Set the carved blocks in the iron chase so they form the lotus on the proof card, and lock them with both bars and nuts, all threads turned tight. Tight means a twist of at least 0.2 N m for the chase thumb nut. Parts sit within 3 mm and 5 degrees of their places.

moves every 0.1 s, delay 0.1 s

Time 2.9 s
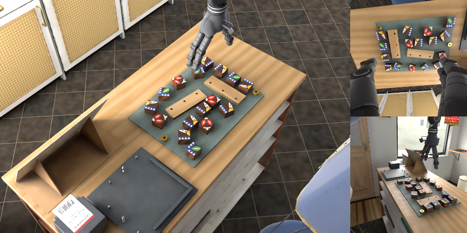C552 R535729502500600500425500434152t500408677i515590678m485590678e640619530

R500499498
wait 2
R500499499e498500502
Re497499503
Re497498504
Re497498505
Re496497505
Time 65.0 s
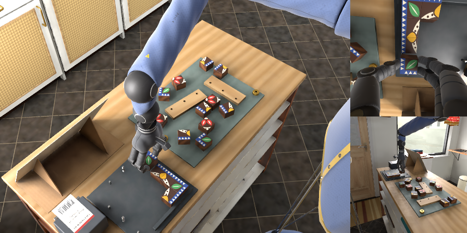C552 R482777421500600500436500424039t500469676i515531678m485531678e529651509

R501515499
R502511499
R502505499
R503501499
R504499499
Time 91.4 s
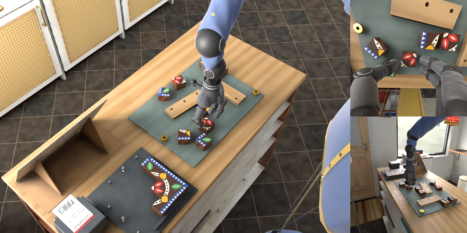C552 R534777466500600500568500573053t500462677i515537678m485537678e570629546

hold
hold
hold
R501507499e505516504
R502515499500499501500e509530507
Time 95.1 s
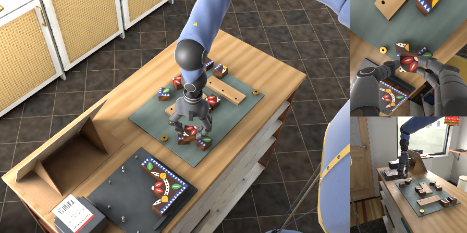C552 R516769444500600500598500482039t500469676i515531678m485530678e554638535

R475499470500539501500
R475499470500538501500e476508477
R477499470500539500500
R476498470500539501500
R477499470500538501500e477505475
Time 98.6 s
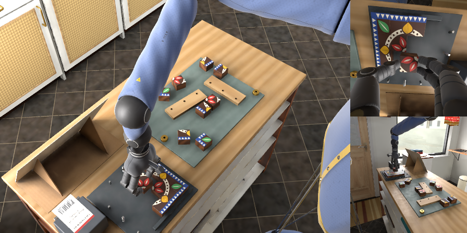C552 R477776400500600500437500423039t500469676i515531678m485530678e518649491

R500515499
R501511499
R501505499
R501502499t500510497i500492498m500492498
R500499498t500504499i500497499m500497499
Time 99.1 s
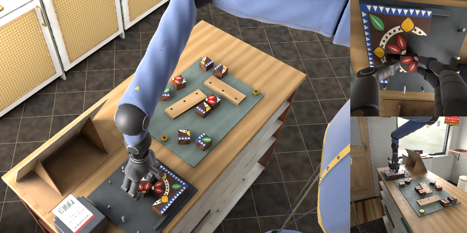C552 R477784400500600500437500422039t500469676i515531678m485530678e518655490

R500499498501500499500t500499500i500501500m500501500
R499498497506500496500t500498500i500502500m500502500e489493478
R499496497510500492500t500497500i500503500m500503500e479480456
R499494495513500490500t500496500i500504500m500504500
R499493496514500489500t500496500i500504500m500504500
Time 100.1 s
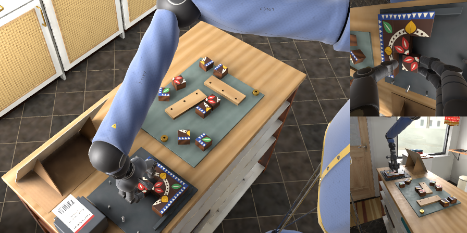C552 R478782401523594527441535427052t500462676i515537678m485537678e506643456

R511497508
R509501506
R505499504
R503499501
R503499500
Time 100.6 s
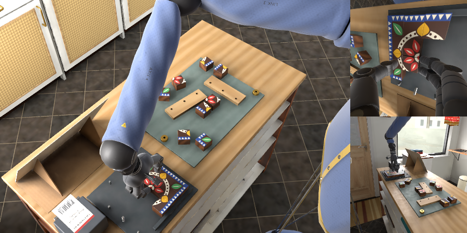C552 R483781405523593528441536428053t500462676i515537678m485537678e506636456

hold
hold
R501499499
hold
R501498499500500500500
R500493498498500502500
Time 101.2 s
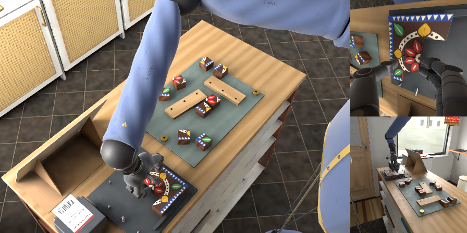C552 R483781405523593528441536428054t500462676i515538678m485538678e506636457

R499487497495500504500
R500485499489500509500e512482538
R502485502484499513500e521480560
R506486507483498513500e527489570
R510488513485495511500e530494568
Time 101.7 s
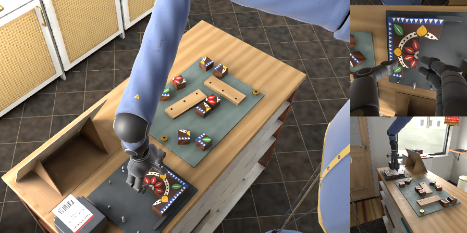C552 R483776405511598514438518424053t500462676i515537678m485537678e511629473

R517492524490489506500e528495556
R524497535496483502500e526492546
R529499544499479500500e527490543
R533499548500476500500e530489543
R535499551500476500500e533489543
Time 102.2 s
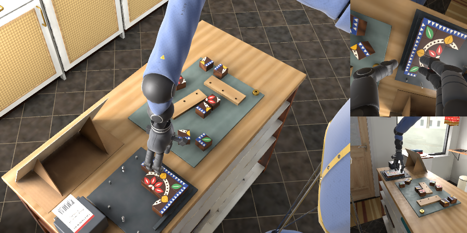C552 R494773423500600500462500408053t500462676i515537678m485537678e526624501

R534499551500476500500e536490544
R534499550500476499500e536491540
R533499549501476499500e537491538
R533499549501477499500e541492539
R533498549501477500500e544493538
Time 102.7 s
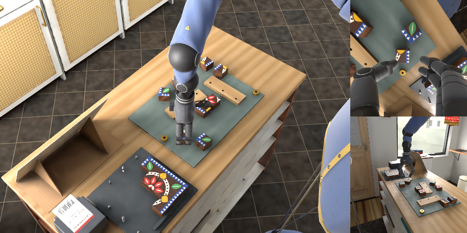C552 R512773450500600500506500400053t500462676i515537678m485537678e545617524

R534499550501476500500e547494537
R534499550501476499500e549495536
R534499549501476499500e552496535
R533498550501476500500e555496532
R531499546501478500500
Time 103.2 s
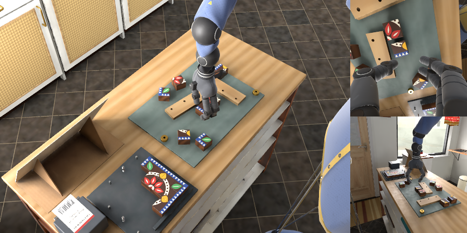C552 R529773475500600500545500411053t500462676i515537678m485537678e571614544

R528499540501481499500e554508528
R520504528501486499500e542519523
R511510515501492500500e527525516
R504509505501497500500e515522510
R501504501e509516506
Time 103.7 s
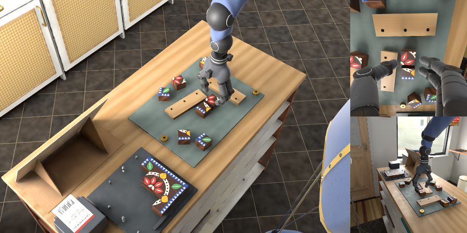C552 R541775494499600499570500429053t500462676i515537678m485537678e596619557

Re505509503
R502499499
R501498499500499500500
hold
hold
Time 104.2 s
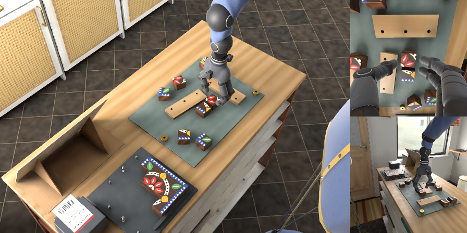C552 R541777495500600500571500430053t500462676i515537678m485537678e598623558

R500499498
hold
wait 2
R500498498
hold
hold
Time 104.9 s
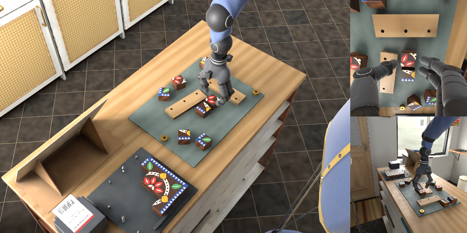C552 R541777495500600500571500430053t500462676i515537678m485537678e597623558

hold
R501507499e505515504
R501515499500501500500e507528506
R502518500e508531506
R502514500e510526506
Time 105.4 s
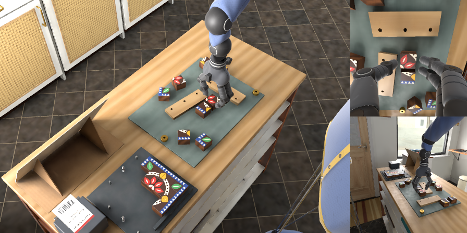C552 R541781495500600500570499429053t500462676i515537678m485537678e598629559

R501508498e507518504
hold
hold
Rt500504500i500496500m500496500
Rt500505500i500495500m500495500
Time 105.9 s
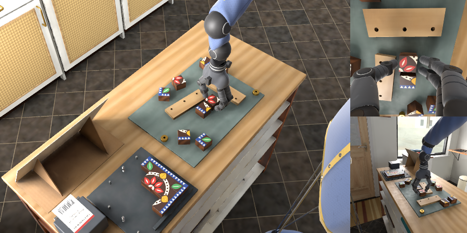C552 R541784494500600500570500429053t500462676i515537678m485537678e600636560

Rm500495500
Rt500505500i500496500m500495500
Rt500507498i500495499m500495499
Rt500518494i500486496m500487496
Rt500527489i500479493m500479493
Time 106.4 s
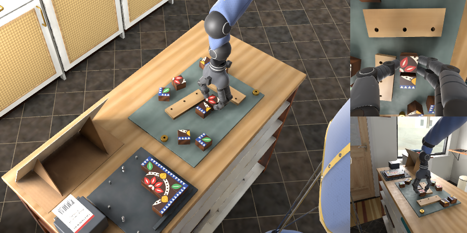C552 R541784495500600500570500429041t500468676i515531678m485531678e600636560

Rt500525491i500480494m500480494
Rt500524492
Rt500523493
Rt500522493i500481495
Rm500482495
Rt500521493i500483495m500483495
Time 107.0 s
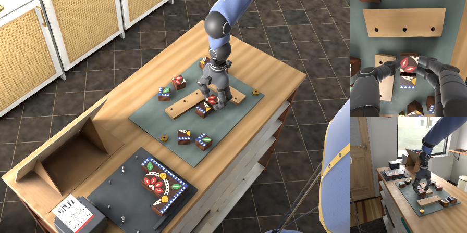C552 R541785495500600500570500429039t500469676i515530677m485530677e600636560

R501498500t500520494i500484496m500484496
Rt500519494
Rt500518494i500485496m500485496
hold
Rt500517495i500486496m500486496
hold
R501493499t500516495e507503502
R501483499e514505504
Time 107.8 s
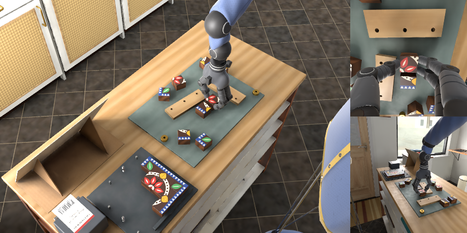C552 R541784495500600500570500429039t500469676i515531678m485531678e600636560

R500473497e519506506
R499465495500501500500e518506505
R495469487500504500500
R487481475500509500500
R479491463501514499500
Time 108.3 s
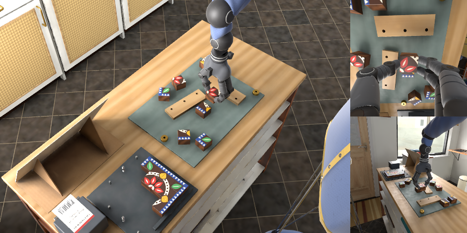C552 R541773494500600499569500428039t500469676i515531678m485530678e607637562

R473497453501517499500e444499481
R471499447500519500500e441502476
R471498445500520500500e442504473
R472498446499521500500e445505470
R471498445499521501500e447505468
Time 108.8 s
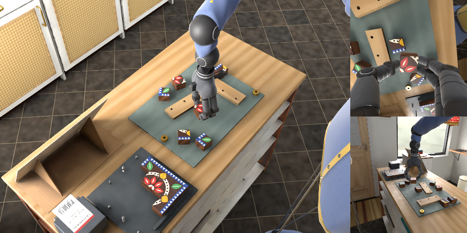C552 R528770472500600500546500411039t500469676i515531678m485530678e577637550

R471498447500520501500e450504467
R470498446500520500500e451506464
R471499447499520500500e456509463
R472499448499519501500e460503463
R473498450500519501500e460497459
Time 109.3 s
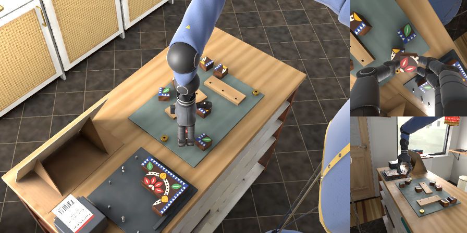C552 R510770440501600500505500400039t500469676i515531678m485530678e548639530

R472497448500520500500e461502456
R472498447499520500500e466508458
R471499446499520501500e468511456
R470499446500520501500e469511454
R471500445500520501500e471513454
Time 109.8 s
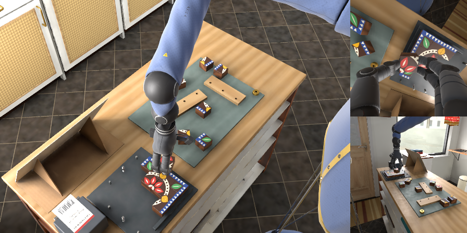C552 R496769416501600500471500404039t500469676i515531678m485530678e527640505

R472498449500519501500e475511456
R476498455500517501500e480512461
R482502465500513501500e485512468
R488508477499509501500e492512481
R494511488
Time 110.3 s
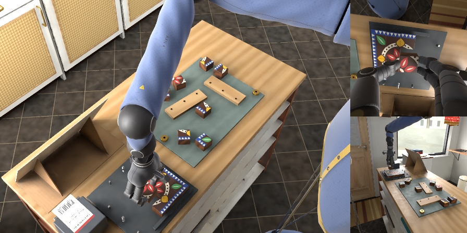C552 R480770388501600501439501421039t500469676i515531678m485530678e514646482

R500509496
R500501498500500501500
hold
hold
R501499499
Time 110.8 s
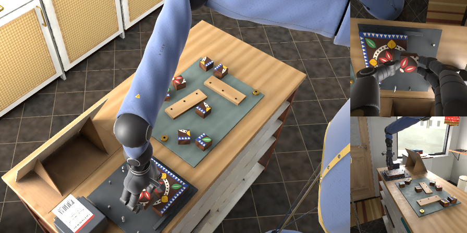C552 R478773385500600500436500423039t500469676i515531678m485530678e513649479

hold
hold
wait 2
R500506498
R500513498
R500517499
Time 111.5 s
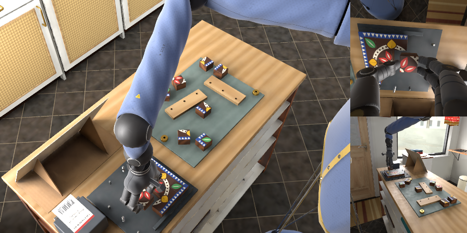C552 R478775385500600500436500423039t500469676i515531678m485530678e513649479

R500518499
R501516499
R501511499
R501505499
R501502498t500512497i500490498m500490498
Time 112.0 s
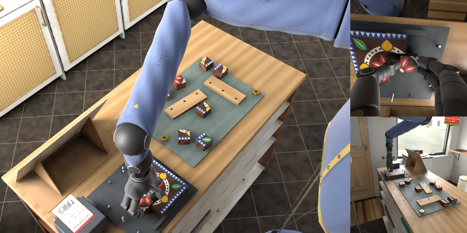C552 R478783385500600500436500423039t500469676i515531678m485530678e513656478

Rt500504499i500496499m500497499
R500499498501501499500t500499500i500501500m500501500
R499497498505500495500t500498500i500502500m500502500e491492478
R499496497510500492500t500497500i500503500m500503500e484482457
R499494496513500490500t500497500i500504500m500504500e482476444
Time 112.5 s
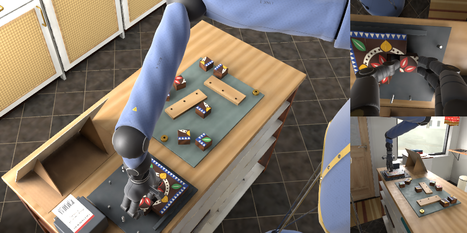C552 R478784385501600501435502424042t500467676i515532678m485532678e511655474

R500493496514500489500t500497500
R501494498513500489500
R503494501512500490500t500498500
R507496505508500494500i500501500m500501500e494464454
R511498508e497461476
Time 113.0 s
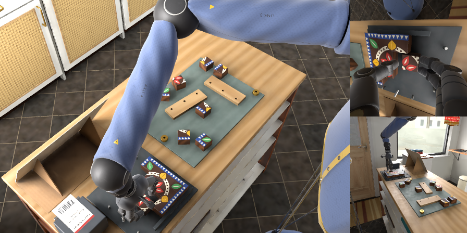C552 R478781385521595525439533428051t500463676i515536678m485536678e504648448

R512496510
R512499508
R507499507
R505499504
R503499501
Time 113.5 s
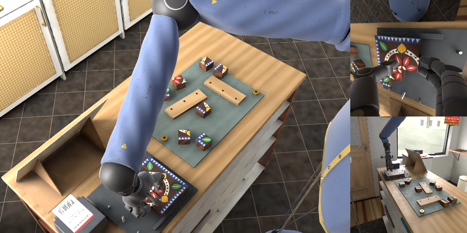C552 R483781389523593527440536428052t500462676i515537678m485537678e504638445

R503499500
hold
hold
hold
R500493498499500501500
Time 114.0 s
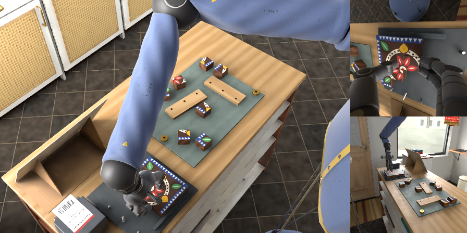C552 R484781390523593527440535429053t500462676i515538678m485538678e504638446

R499487497496500504500
R500485499490500509500i500499500
R502486503485500512500
R503486508483499513500
R503488514484498512500e524494570
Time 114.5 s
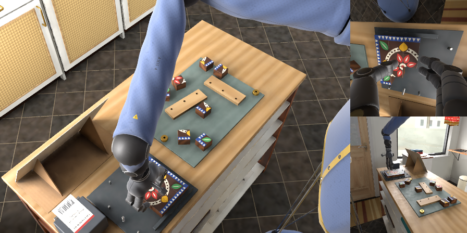C552 R484775390510599512437516424052t500462676i515537678m485537678e507633462

R504492528490496508500e524495561
R505496541496494503500e522494549
R504499550499492500500e522492544
R505500554499491500500e525493545
R505499559500490500500e528493547
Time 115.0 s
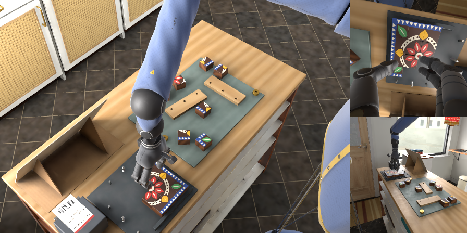C552 R486773409500600500445500417052t500462676i515537678m485537678e519629491

R506498559500490500500e528493542
R506499559501491500500e529493540
R505498557501491500500e529493537
R505499558501491499500e530494536
R505499559500490499500e531493534
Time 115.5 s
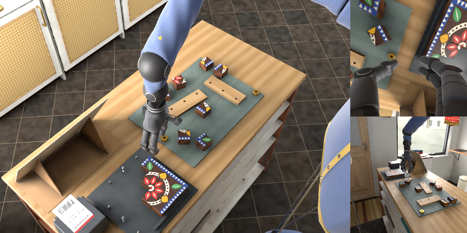C552 R488773442500600500460500408052t500462676i515537678m485537678e535624514

R505499558500490500500e531494531
R506498557501491500500e530495528
R506498559501491500500e532497529
R504498558501491500500e538514536
R505499557501491500500e545536542
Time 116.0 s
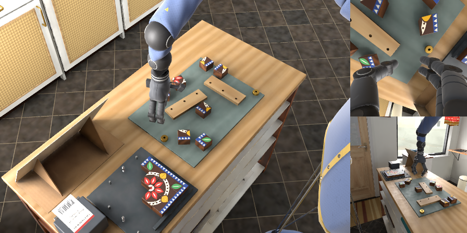C552 R491773474500600500478500403052t500462676i515537678m485537678e552620531

R507500558501491500500e547536539
R506500553501491500500
R504500544501493500500
R501503527501496500500
R501508514501498500500
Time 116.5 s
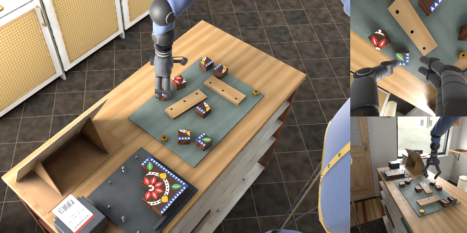C552 R493774502500600499493499400052t500462676i515537678m485537678e573631548

R501508505
R501504502
hold
R501499499500499500500
hold
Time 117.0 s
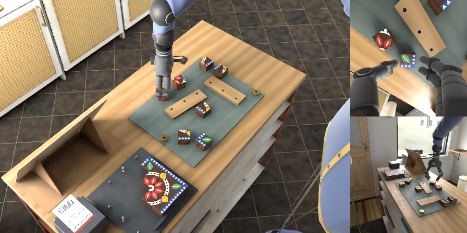C552 R493777505500600500494500400052t500462676i515537678m485537678e574633549

hold
hold
hold
R500507499
R499515499e499518501
R500517499e502525503
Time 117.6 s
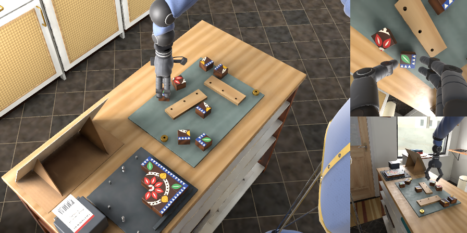C552 R493778505500600500495500400052t500462676i515537678m485537678e573634548

R500513500
R501507500
hold
hold
Rt500503500i500496500m500496500
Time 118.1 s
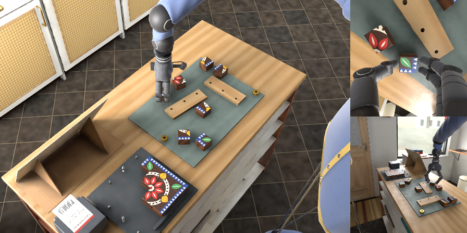C552 R493785505500600500495500400052t500462676i515537678m485537678e573641549

Rt500504500i500495500m500495500
Rt500504500m500495500
Rt500504500i500495500m500495500
Ri500498500m500498500
Rt500513496i500490497m500490497
Rt500524492i500482495m500482495
Rt500526490i500479493m500480493
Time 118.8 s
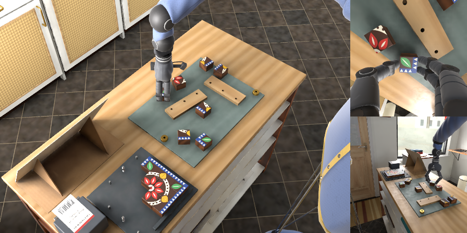C552 R493785505500600500495500400041t500468676i515531678m485531678e574641549

Rt500525491i500479494m500480494
Rt500523492i500481494
Rt500522493i500482495m500482495
Rt500521493m500483495
Rt500520494i500483496
R500497498m500484496
R500488498t500519494i500484496
R501477498m500485496
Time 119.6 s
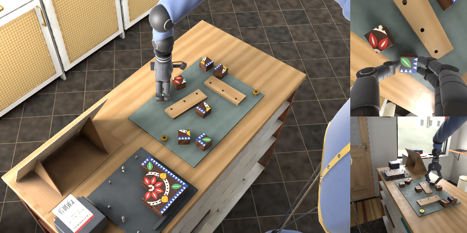C552 R493784505500600500495500400039t500469676i515530678m485530677e573640549

R501468496t500518495i500485496
R500465492500498500500t500517495i500486496m500486496
R499474478500495500500e493486495
R498486463500493500500t500516495i500487496m500487496
R497495449501490499500m500487497
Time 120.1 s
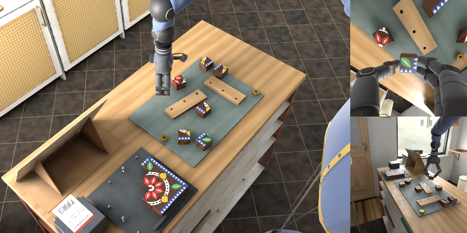C552 R492770498499600500500500400039t500469676i515530678m485530678e575633549

R496498441500488499500m500488497
R496499437500488500500e465501477
R497499436500488500500e463500473
R497498436500487500500e462501470
R497499436500487500500e463503469
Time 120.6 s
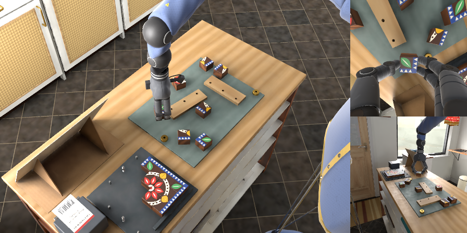C552 R490770467500600500521500402039t500469676i515530678m485530678e557632537

R496497437499487500500e464502467
R497499437499487500500e465503466
R497499435499487500500e465504463
R497498436500488500500e466504461
R497499437500488500500e467505458
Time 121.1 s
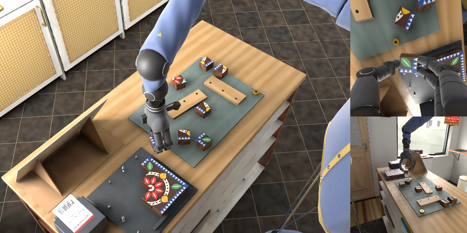C552 R488770436500600500542500409039t500469676i515530678m485530678e537632518

R497498437500488500500e468505456
R497499436499487500500e470504454
R496499436499487501500e472503452
R497499437500487501500
R497498437500488500500
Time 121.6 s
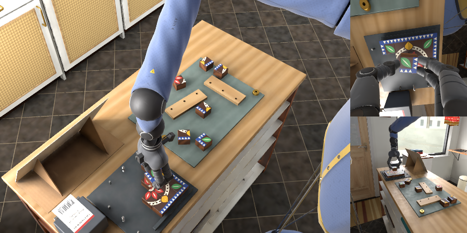C552 R486770399500600500564500423039t500469676i515530678m485530678e519634492

R497499443500489500500
R498500452499490500500e485504461
R499506468499494500500
R500512483500497501500
R501510493
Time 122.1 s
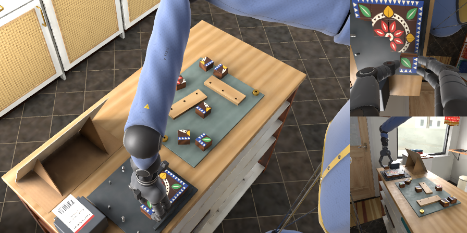C552 R484772375501600500576500435039t500469676i515530678m485530678e509636469

hold
hold
hold
hold
hold
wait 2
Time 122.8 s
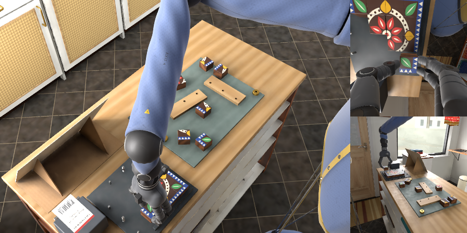C552 R484774374500600500576500435039t500469676i515530678m485530678e509638467

hold
R501505498
R501512497
R501517497
R501518499
R501515500
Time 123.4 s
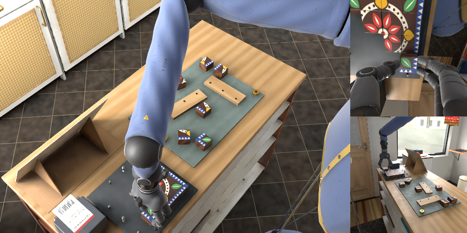C552 R484780374500600500576500435039t500469676i515530678m485530678e508642466

R501511499
R502506499
R503502499
R504499499
R504499499
